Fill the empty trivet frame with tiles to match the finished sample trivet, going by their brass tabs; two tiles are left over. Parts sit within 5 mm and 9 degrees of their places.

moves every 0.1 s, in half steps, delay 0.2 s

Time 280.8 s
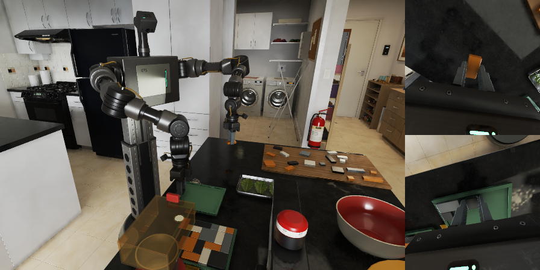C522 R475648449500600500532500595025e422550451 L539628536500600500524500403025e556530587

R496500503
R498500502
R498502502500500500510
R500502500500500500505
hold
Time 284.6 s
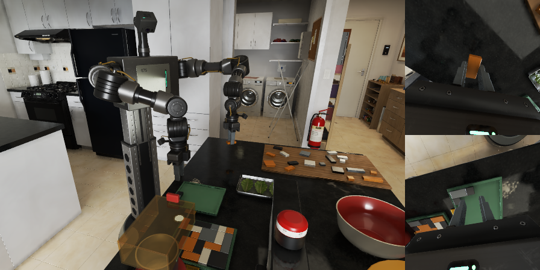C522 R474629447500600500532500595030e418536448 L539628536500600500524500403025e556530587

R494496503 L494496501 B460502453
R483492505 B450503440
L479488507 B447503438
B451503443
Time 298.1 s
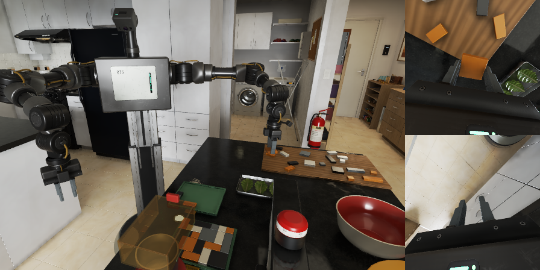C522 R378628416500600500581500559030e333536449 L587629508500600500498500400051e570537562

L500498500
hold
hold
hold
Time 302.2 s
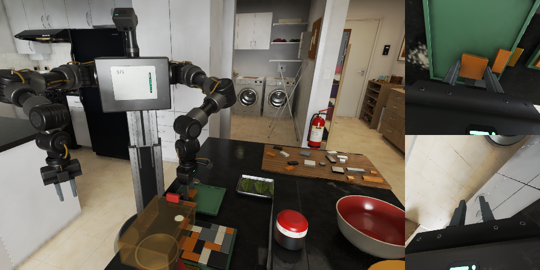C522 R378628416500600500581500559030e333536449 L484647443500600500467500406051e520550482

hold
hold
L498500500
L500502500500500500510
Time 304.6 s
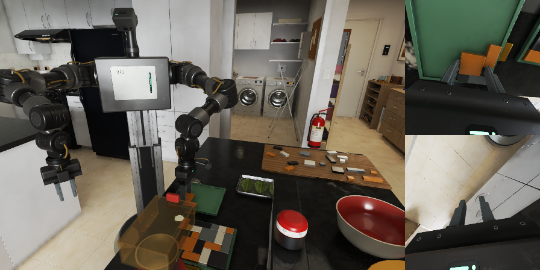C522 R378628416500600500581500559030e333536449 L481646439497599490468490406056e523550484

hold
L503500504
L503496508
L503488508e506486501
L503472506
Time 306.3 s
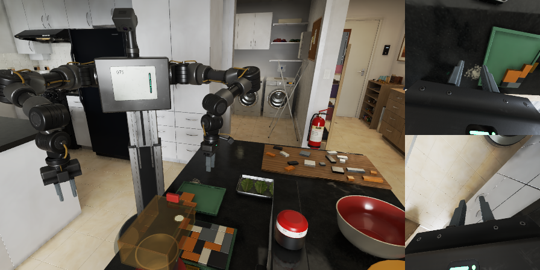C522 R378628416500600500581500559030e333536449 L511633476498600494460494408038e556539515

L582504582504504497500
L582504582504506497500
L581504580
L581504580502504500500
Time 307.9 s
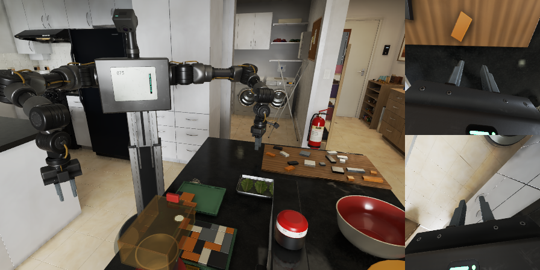C522 R378628416500600500581500559030e333536449 L582636537500600500449499414038e567541590

L597504562502506500500e496504503
L596504558
L587504551500504498500
L574504543
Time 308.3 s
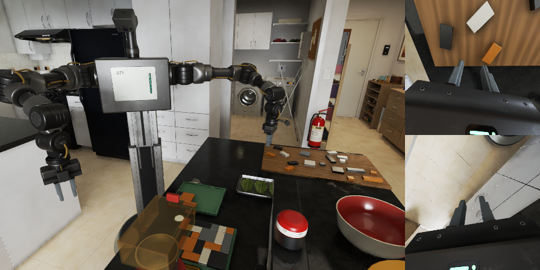C522 R378628416500600500581500559030e333536449 L599637548499600500446500416038e567540592

L554502532500502498500
L536500521500502498500
L518500509
L507498503
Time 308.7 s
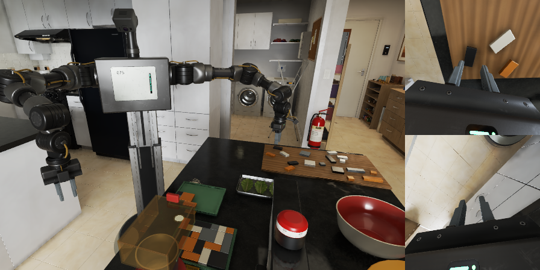C522 R378628416500600500581500559030e333536449 L613638557500600499445499417038e568540587

hold
hold
hold
hold
hold
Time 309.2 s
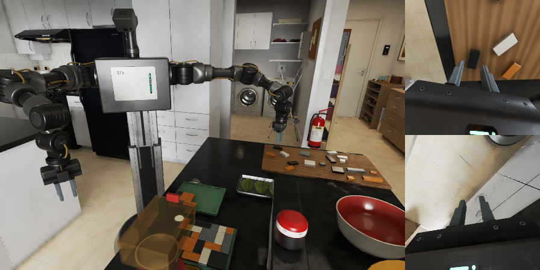C522 R378628416500600500581500559030e333536449 L614638557500600500444500417038e568540587

L500502498
hold
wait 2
L500520500
L500540500
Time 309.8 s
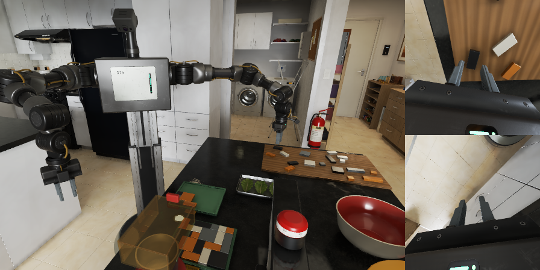C522 R378628416500600500581500559030e333536449 L614638557500600500445500417038e568540587

L500546500
L502534500
L500522500
L498514502500500500500
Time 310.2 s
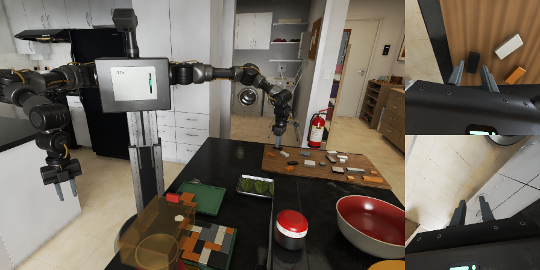C522 R378628416500600500581500559030e333536449 L614645557500600500444500417038e569542582

L498508502
L500504500
L500502500
hold
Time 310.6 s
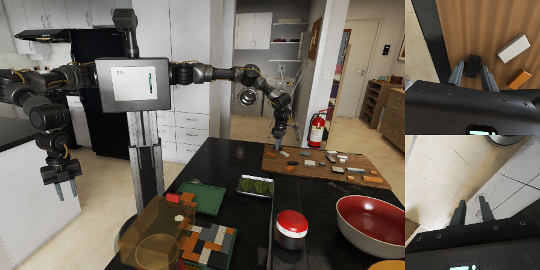C522 R378628416500600500581500559030e333536449 L614648557500600500444500417038e569542581

hold
L500500500500500500483
hold
hold
hold
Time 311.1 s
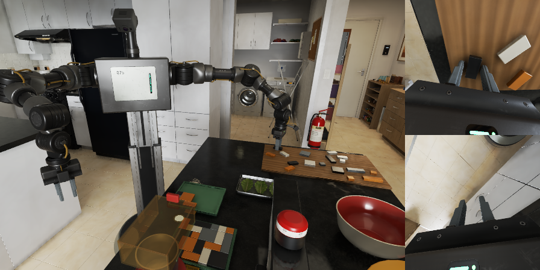C522 R378628416500600500581500559030e333536449 L615648557500600500444500417038e569542581

hold
hold
L500492502
L500456502
L498418500
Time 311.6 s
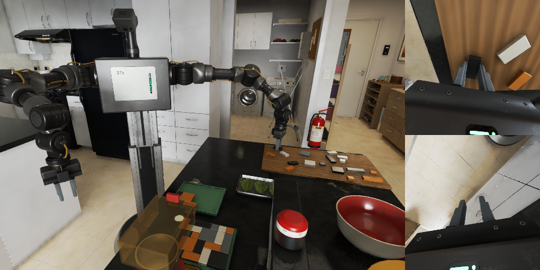C522 R378628416500600500581500559030e333536449 L615648557500600500444500417025e569542580

L498402500
L496412501
L498446500
hold
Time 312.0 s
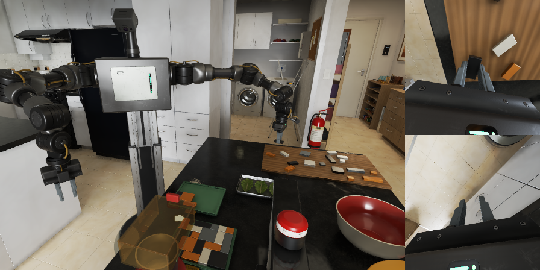C522 R378628416500600500581500559030e333536449 L615633557500600499444500417025e567539589

hold
hold
hold
L479498485
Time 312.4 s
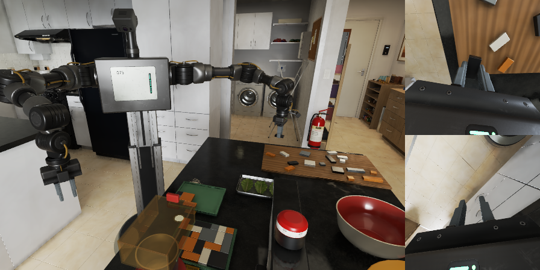C522 R378628416500600500581500559030e333536449 L615629557500600500444500417025e567539589

L456500466500498500500
L433502446500496500500
L417502436500494500500
L408502427
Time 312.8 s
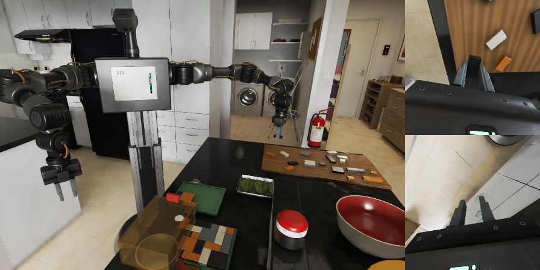C522 R378628416500600500581500559030e333536449 L611629554500600500445500417025e567539590

L406502428500496500500
L408504427498494502500
L408504429498494502500
L408504427500496502500
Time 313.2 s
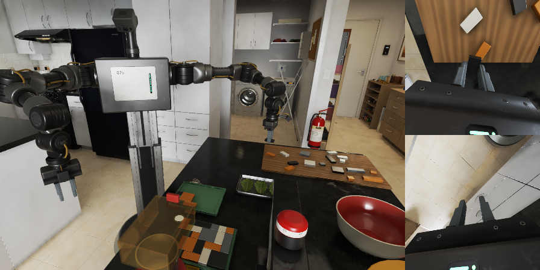C522 R378628416500600500581500559030e333536449 L593629540501600500447501415025e567539590

L408504427500496502500
L408504427500496500500
L406504428500494500500
L408504429500494502500e509502418
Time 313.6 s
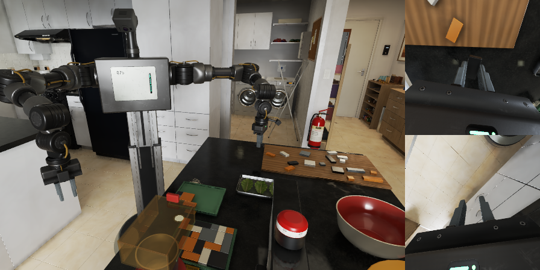C522 R378628416500600500581500559030e333536449 L575630526500600500451500413025e569539582

L408504429500494502500e506500410
L408504429e501498403
L408504427498496500500
L408502427498494500500
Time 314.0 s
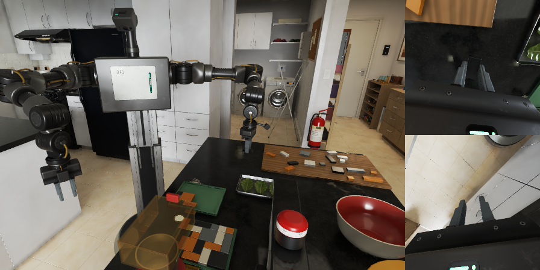C522 R378628416500600500581500559030e333535449 L556631512500600501454501411025e570540566

L408502429
L408504429500496502500
L408504429500496502500
L406504430500494500500e455494380
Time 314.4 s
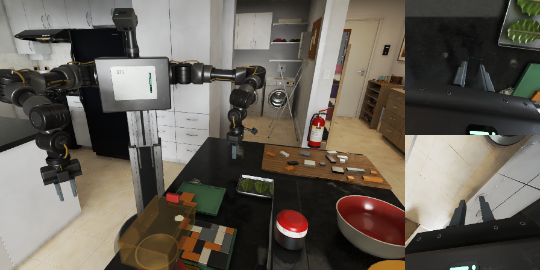C522 R378628416500600500581500559030e333535449 L537632498500600500457500410025e568541544

L408502429500494500500e447482381
L408502427500494500500
L408502427500496500500
L408504429500496500500
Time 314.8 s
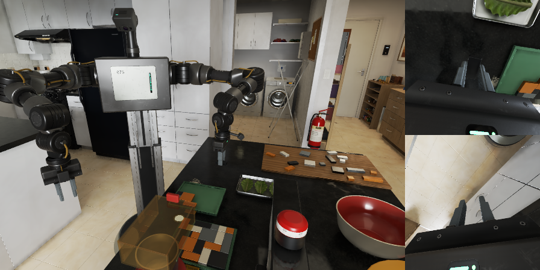C522 R378628416500600500581500559030e333535449 L519633483500600500460500408025e559540521

L408504429498496500500
L410506431498494500500e422496417
L412506433e414486418
L419510438500496500500e416492428
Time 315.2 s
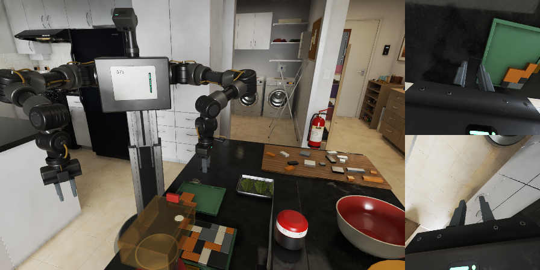C522 R378628416500600500581500559030e333535449 L500634469500600500463500407025e545542501

L433518450500496500500
L456522466
L479524481
L493518495
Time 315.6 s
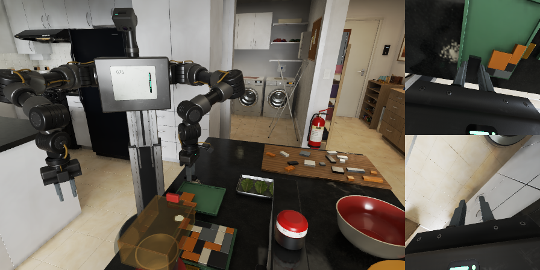C522 R378629416500600500581500559030e333536449 L484636456500600501466501406025e529541487

hold
hold
L500498500
hold
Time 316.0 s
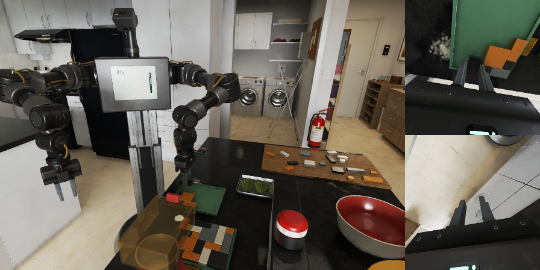C522 R378628416500600500581500559030e333535449 L481640454500600500467500406025e525544485

L500506498500498500500
L500522498
L500532500
L500532502
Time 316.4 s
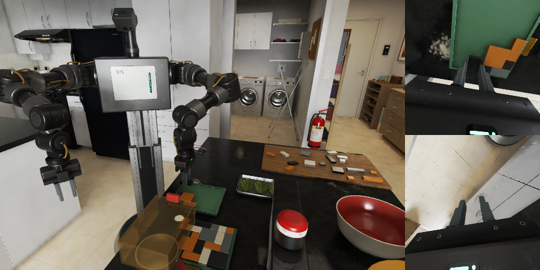C522 R378628416500600500581500559030e333535449 L481641454500600500467500405025e525545484

L500524500
L498520500
L496512501
L494506503
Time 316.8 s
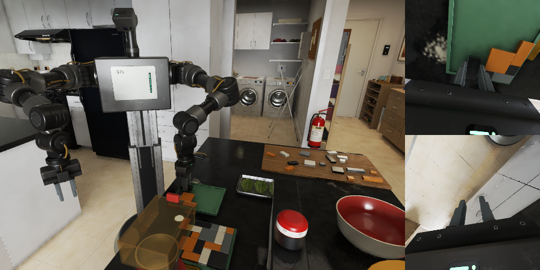C522 R378628416500600500581500559030e333535449 L481647454500600500468500405025e524549484

L494502503
hold
L498500500
L500502500
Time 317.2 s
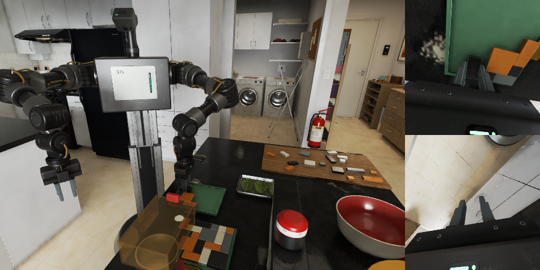C522 R378628416500600500581500559030e333535449 L480648454500600500468500405025e524550484

L500502500500500500510
L500502500500500500505
hold
hold
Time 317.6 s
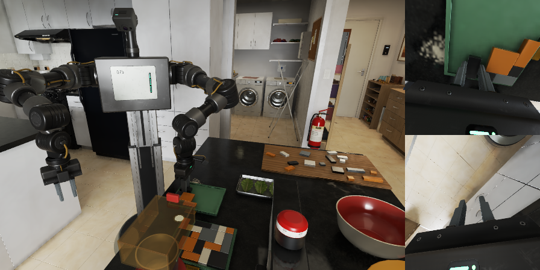C522 R378628416500600500581500559030e333535449 L480648454500600500468500405033e524550484

L502496502494500503500
L502490502487500506500
L502486502477500508500
L500488500471500509500
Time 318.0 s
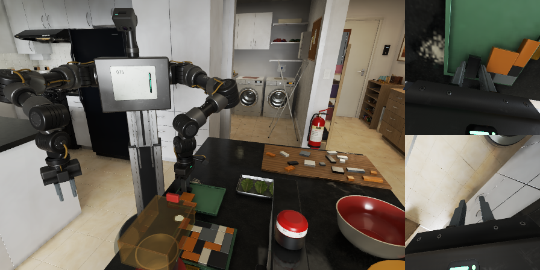C522 R378629416500600500581500559030e333535449 L480648454498600496467496406030e526550486

L500492498477498508500
L497496494489500506500
L494498489496500503500
L493500483
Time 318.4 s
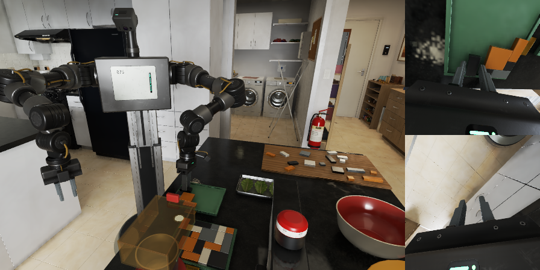C522 R378628417500600500581500559030e333535449 L480646454494598482469481407030e533550491

L493500481
L494498485
L496498490
hold
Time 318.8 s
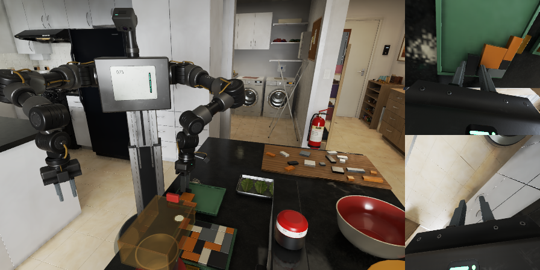C522 R378628416500600500581500559030e333535449 L479646450493598481469480407030e532551490

hold
hold
L500500502
L503498506
L503488506e504488501
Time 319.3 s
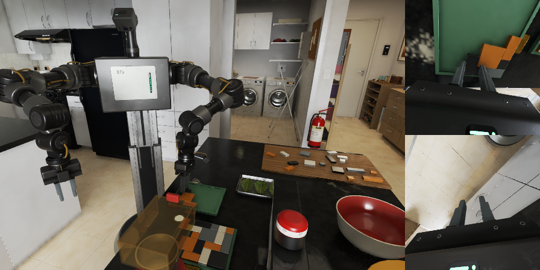C522 R378628416500600500581500559030e333535449 L479646450493598481469480407030e531551489

L503472508e506476501
L510442513502496500500e513454504
L522420527504492497508
L544434550506490497500
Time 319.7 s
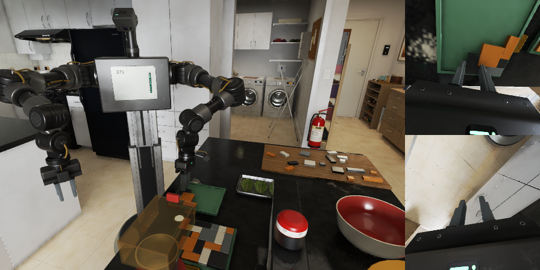C522 R378628416500600500581500559030e333535449 L479642451493598481469480407030e533546490

L566470575508490499500
L582496586508490499500
L588502585508490499500
L588502581508490499500
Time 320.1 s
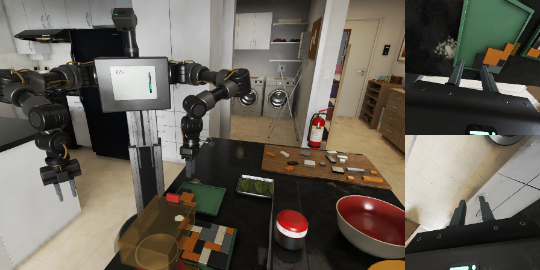C522 R378629416500600500581500559030e333535449 L487632460496599484474483405038e540540496

L587500577506490499500e565490589
L589500575506490499500
L592500573506490499500
L598500570508490499500
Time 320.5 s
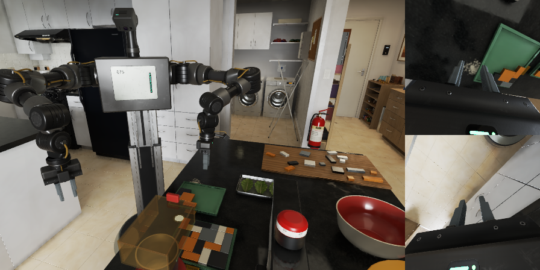C522 R378628416500600500581500559030e333536449 L505632476497599488481487403038e555539513

L601502565508490499500
L602502559508490499500
L604502555506490497500
L603502551506490497500
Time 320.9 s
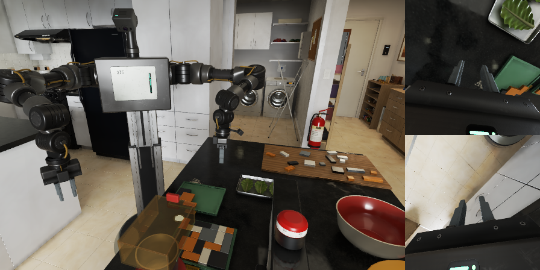C522 R378628416500600500581500559030e333536449 L527632492498600493488493401038e567539539

L604504546506490499500e514496575
L610506541508490499500
L611508535506490499500
L612510531504490499500
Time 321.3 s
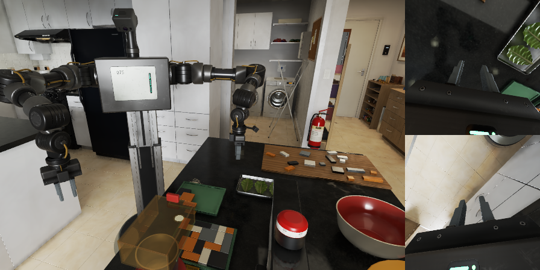C522 R378628416500600500581500559030e333536449 L545633501499600496494496400038e570539553

L612508527504490499500
L613508523502490498500
L616506518500490498500
L615508512500490498500
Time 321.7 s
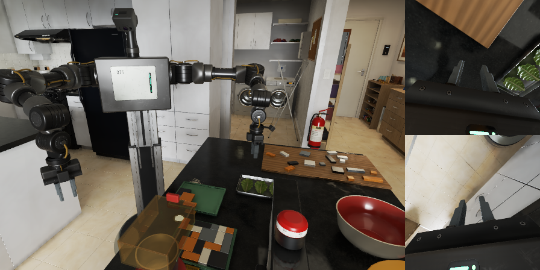C522 R378628416500600500581500559030e333535449 L571635508499600500502500400038e570539562

L615508508500490498500
L616508502500490498500e498500450
L613506500500490498500
L602506494500492498500
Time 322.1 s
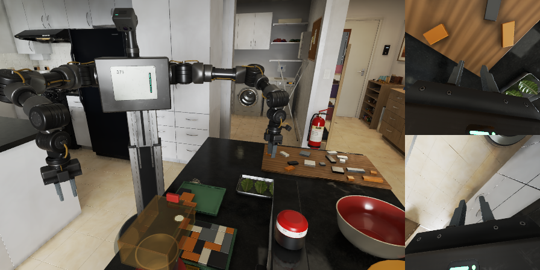C522 R378628416500600500581500559030e333535449 L595636510499600500509500400038e570540558

L587508496502492498500
L564504494502494498500
L543502493
L521500495500498498500
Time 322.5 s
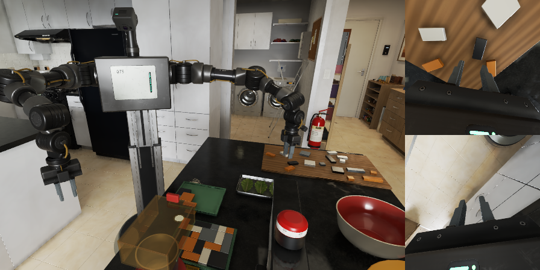C522 R378628416500600500581500559030e333535449 L612637510499600500515500401038e568543545

L508500497
hold
hold
hold
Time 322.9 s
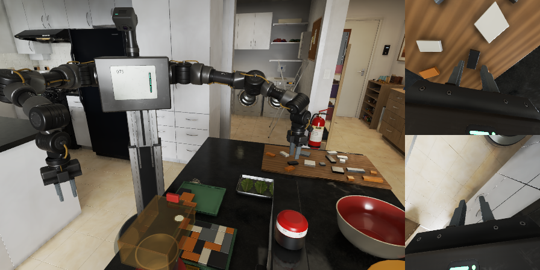C522 R378628416500600500581500559030e333535449 L618638509500600500517500401038e565546536

L500522498
L500542498
L498546500e494530489
L500534500
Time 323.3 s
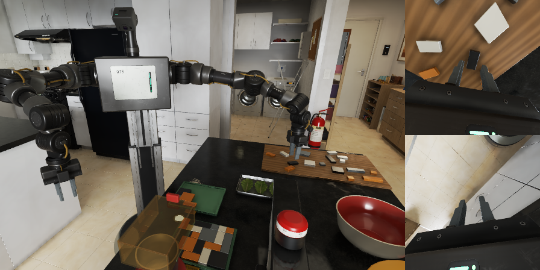C522 R378628416500600500581500559030e333535449 L618639509500600500517500401038e565547536

L500522502
L500514500
L498510498
hold
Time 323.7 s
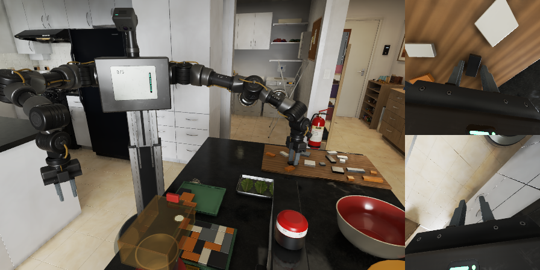C522 R378628416500600500581500559030e333535449 L618647509500600500517500401038e563553533

L500502500
hold
L500500502500500500483
hold
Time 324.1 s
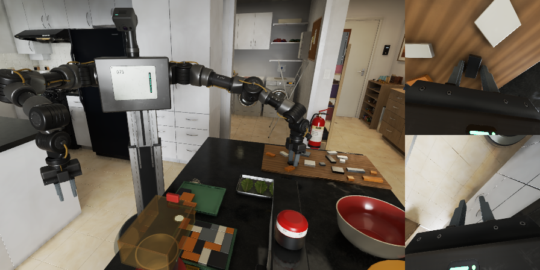C522 R378628416500600500581500559030e333535449 L618648509500600500517500401038e563554533

hold
hold
hold
hold
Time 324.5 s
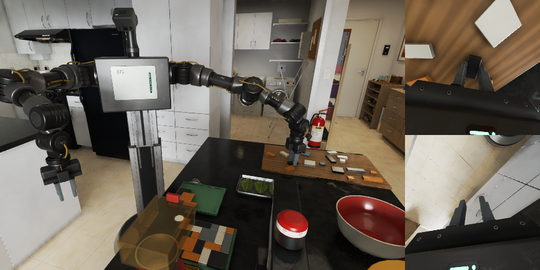C522 R378628416500600500581500559030e333535449 L618648509500600500517500401025e563554533

L500476500
L500436500
L500406500
L496404503
L496428503
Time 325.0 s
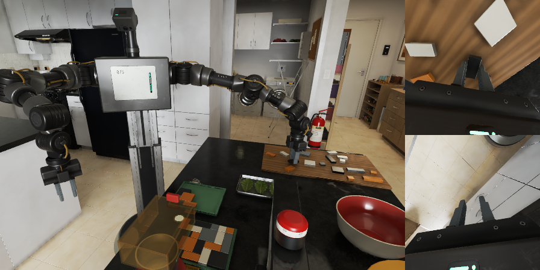C522 R379628416500600500581500559030e333535449 L619640509500600500517500401025e566546537

L498464500
hold
hold
hold
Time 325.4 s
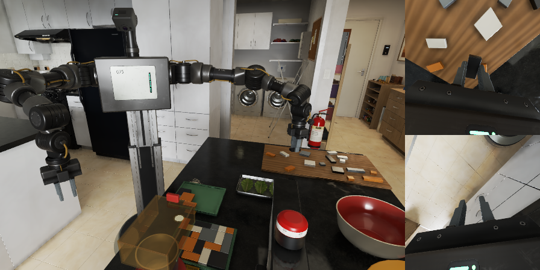C522 R378628417500600500581500559030e333535449 L618628509500600500517500401025e567540539

L478498487500496500500
L453498473500490500500
L426496457500482500500
L409498448500478500500
